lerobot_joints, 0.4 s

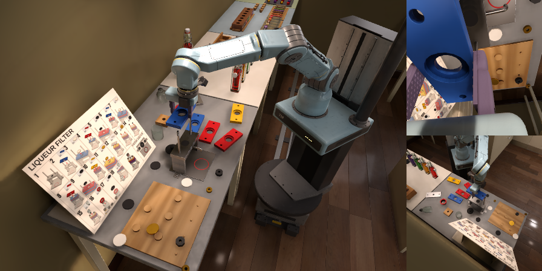R joints -16 50 -41 61 2 94 -87, 694 -27 1087, 0 -1 -100, -63 77 -1, 55. Torso joints 560. Base. Camera 1024 636 1689, -37 -62 -69, -87 50 1
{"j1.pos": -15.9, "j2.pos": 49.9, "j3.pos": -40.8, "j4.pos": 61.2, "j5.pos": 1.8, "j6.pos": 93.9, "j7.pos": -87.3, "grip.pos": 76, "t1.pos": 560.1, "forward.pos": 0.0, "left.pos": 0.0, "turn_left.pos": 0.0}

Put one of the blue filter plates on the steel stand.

{"j1.pos": -18.6, "j2.pos": 50.6, "j3.pos": -42.1, "j4.pos": 63.7, "j5.pos": 5.0, "j6.pos": 91.2, "j7.pos": -86.3, "grip.pos": 63, "t1.pos": 559.4, "forward.pos": -0.2, "left.pos": -0.1, "turn_left.pos": 0.0}
